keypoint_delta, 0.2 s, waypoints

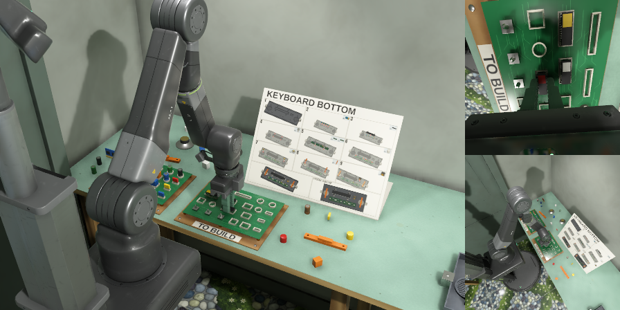R -35 1008 1194, 0 100 0, 48 0 88, 14. Base. Camera 1039, -1 57 82, 100 2 0

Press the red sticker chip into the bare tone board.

R500506500506500510493500485 B500500500
